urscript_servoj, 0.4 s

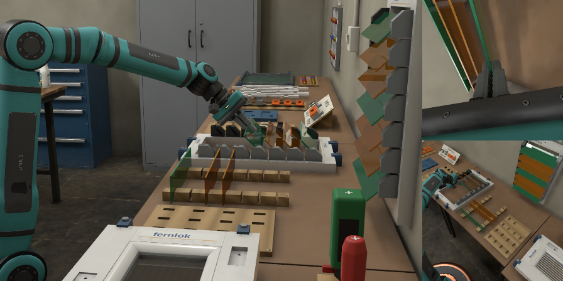R joints -27 3 106 -45 45 -20, 760 232 86, 68 -22 -70, -67 21 -71, 4. Base. Camera 393 -1343 483, 14 96 -26, 99 -15 -1
servoj([-0.4734, 0.0571, 1.8432, -0.7858, 0.7870, -0.3510])
rq_move(247)
set_base([0.000, 0.000, 0.0000])

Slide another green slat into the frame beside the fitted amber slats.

servoj([-0.4581, 0.0798, 1.8427, -0.7957, 0.7625, -0.3439])
rq_move(210)
